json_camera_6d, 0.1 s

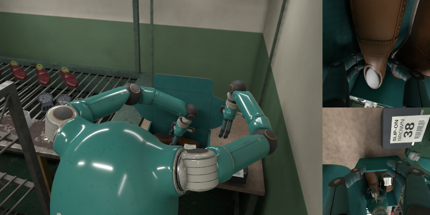R 293 112 1325, -15 82 55, -21 51 -83, 47, tips 0 -33 146, 12 32 147, -12 32 147. L 53 172 1450, -34 65 68, -15 68 -72, 46, tips 0 33 145, 12 -31 146, -12 -30 146. Base. Camera 1756, 1 -84 -55
{"right": {"position": [0.293, 0.112, 1.325], "rotation": [0.966, 0.237, -0.100, -0.212, 0.513, -0.832], "gripper": 0.047, "thumb": [0.000, -0.033, 0.146], "index": [0.012, 0.032, 0.147], "middle": [-0.012, 0.032, 0.147]}, "left": {"position": [0.053, 0.172, 1.450], "rotation": [0.928, 0.348, 0.131, -0.153, 0.678, -0.719], "gripper": 0.046, "thumb": [0.000, 0.033, 0.145], "index": [0.012, -0.031, 0.146], "middle": [-0.012, -0.030, 0.146]}, "base": [0.000, 0.000, 0.000]}

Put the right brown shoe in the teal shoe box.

{"right": {"position": [0.293, 0.112, 1.326], "rotation": [0.966, 0.238, -0.100, -0.212, 0.512, -0.833], "gripper": 0.047, "thumb": [0.000, -0.033, 0.146], "index": [0.012, 0.032, 0.147], "middle": [-0.012, 0.033, 0.147]}, "left": {"position": [0.053, 0.172, 1.451], "rotation": [0.929, 0.347, 0.129, -0.153, 0.676, -0.721], "gripper": 0.050, "thumb": [0.000, 0.035, 0.145], "index": [0.012, -0.034, 0.146], "middle": [-0.012, -0.033, 0.146]}, "base": [0.000, 0.000, 0.000]}
